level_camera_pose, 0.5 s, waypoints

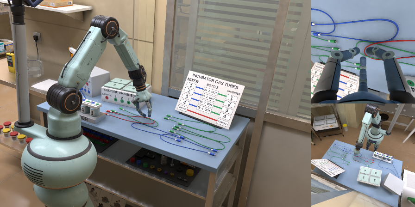R -4 821 1637, 28 96 -7, -45 20 87, 20, tips 0 -18 147, 15 9 147, -15 9 146. Base. Camera 897, 2 42 91, 100 -5 0
R499705659528596493455520587020t500500500i500500500m500500500 B500500500

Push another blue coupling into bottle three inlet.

R501702657527596492451521585020 B500499501
